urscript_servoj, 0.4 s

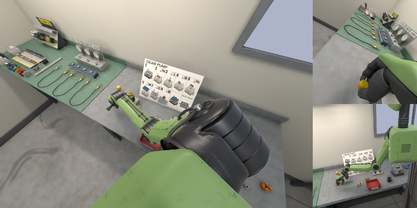R joints 24 -2 68 -55 -4, 620 -128 945, -1 0 -100, 100 7 -1, 15, tips 16 32 124, 23 63 125, 6 61 125, -10 43 55. Torso joints 917. Head -43 58. Camera 101 -47 1658, 39 -36 -84, -68 -73 0
servoj([0.4172, -0.0415, 1.1853, -0.9658, -0.0617])
rq_move(214)
set_thumb([0.016, 0.032, 0.124])
set_index([0.023, 0.063, 0.125])
set_middle([0.006, 0.061, 0.125])
set_ring([-0.010, 0.043, 0.055])
set_torso([0.917])
set_head([-0.7497, 1.0058])

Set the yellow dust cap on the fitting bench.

servoj([0.4579, -0.0511, 0.9373, -0.7531, -0.0713])
rq_move(253)
set_thumb([0.016, 0.042, 0.121])
set_index([0.023, 0.059, 0.124])
set_middle([0.006, 0.055, 0.123])
set_ring([-0.010, 0.044, 0.055])
set_head([-0.7482, 1.0060])
